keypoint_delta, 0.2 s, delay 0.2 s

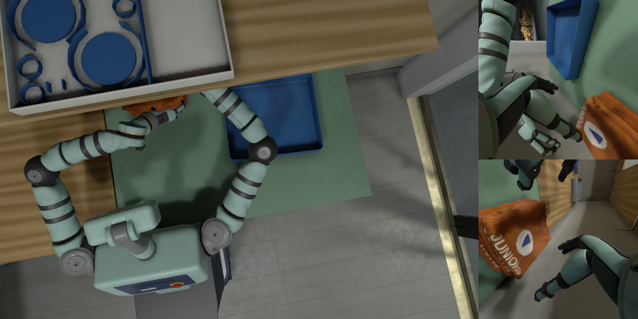R -224 1038 434, -12 75 65, -98 -1 -17, 81, tips 13 -10 103, 18 89 104, 3 90 105. L -235 1047 295, -15 75 64, -98 -5 -17, 81, tips 13 11 103, 18 -89 104, 3 -90 106. Base. Camera 1244, 0 99 11, 100 0 0

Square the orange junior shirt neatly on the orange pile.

R501496494500498501500498500t500500500i500500500m500500500 L501496494500500500500500500t500500500i500500500m500500500 B421500499
